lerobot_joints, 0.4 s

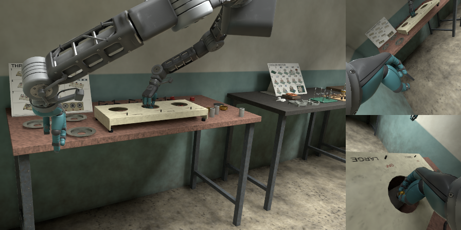R joints 25 53 -56 69 108 -48 -89, 450 -353 58, 0 0 -100, 29 96 0, 6, tips 15 36 124, 24 58 125, 6 56 124, -10 43 56. L joints 46 70 -75 60 135 -59 -100, 464 537 177, -1 0 -100, -42 91 0, 27, tips 15 -26 125, 24 -68 125, 6 -68 125, -10 -40 66. Torso joints 587. Base. Camera 30 1212 490, 17 -95 -27, -98 -20 6
{"right_j1.pos": 24.7, "right_j2.pos": 53.0, "right_j3.pos": -55.6, "right_j4.pos": 69.3, "right_j5.pos": 108.0, "right_j6.pos": -47.7, "right_j7.pos": -89.0, "right_grip.pos": 6, "right_thumb_x.pos": 14.8, "right_thumb_y.pos": 36.0, "right_thumb_z.pos": 123.8, "right_index_x.pos": 24.0, "right_index_y.pos": 57.8, "right_index_z.pos": 125.0, "right_middle_x.pos": 5.7, "right_middle_y.pos": 55.9, "right_middle_z.pos": 124.4, "right_ring_x.pos": -9.8, "right_ring_y.pos": 43.4, "right_ring_z.pos": 55.8, "left_j1.pos": 45.8, "left_j2.pos": 70.1, "left_j3.pos": -75.0, "left_j4.pos": 60.0, "left_j5.pos": 134.5, "left_j6.pos": -59.2, "left_j7.pos": -100.2, "left_grip.pos": 28, "left_thumb_x.pos": 14.8, "left_thumb_y.pos": -25.6, "left_thumb_z.pos": 124.6, "left_index_x.pos": 23.5, "left_index_y.pos": -67.7, "left_index_z.pos": 125.2, "left_middle_x.pos": 6.2, "left_middle_y.pos": -67.7, "left_middle_z.pos": 125.0, "left_ring_x.pos": -9.9, "left_ring_y.pos": -40.3, "left_ring_z.pos": 66.1, "t1.pos": 586.9, "forward.pos": 0.0, "left.pos": 0.0, "turn_left.pos": 0.0}

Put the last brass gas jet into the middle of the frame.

{"right_j1.pos": 22.7, "right_j2.pos": 60.7, "right_j3.pos": -64.0, "right_j4.pos": 82.8, "right_j5.pos": 92.3, "right_j6.pos": -19.2, "right_j7.pos": -42.7, "right_grip.pos": 0, "right_thumb_x.pos": 16.9, "right_thumb_y.pos": 49.6, "right_thumb_z.pos": 119.0, "right_index_x.pos": 21.7, "right_index_y.pos": 49.5, "right_index_z.pos": 122.4, "right_middle_x.pos": 6.1, "right_middle_y.pos": 53.9, "right_middle_z.pos": 124.0, "right_ring_x.pos": -9.8, "right_ring_y.pos": 43.0, "right_ring_z.pos": 55.8, "left_j1.pos": 45.9, "left_j2.pos": 70.1, "left_j3.pos": -75.0, "left_j4.pos": 60.0, "left_j5.pos": 134.5, "left_j6.pos": -59.2, "left_j7.pos": -100.2, "left_grip.pos": 28, "left_thumb_x.pos": 14.7, "left_thumb_y.pos": -25.7, "left_thumb_z.pos": 124.6, "left_index_x.pos": 23.5, "left_index_y.pos": -67.6, "left_index_z.pos": 125.3, "left_middle_x.pos": 6.2, "left_middle_y.pos": -67.8, "left_middle_z.pos": 125.0, "left_ring_x.pos": -9.9, "left_ring_y.pos": -40.1, "left_ring_z.pos": 65.8, "t1.pos": 586.8, "forward.pos": 0.0, "left.pos": -0.1, "turn_left.pos": 0.0}
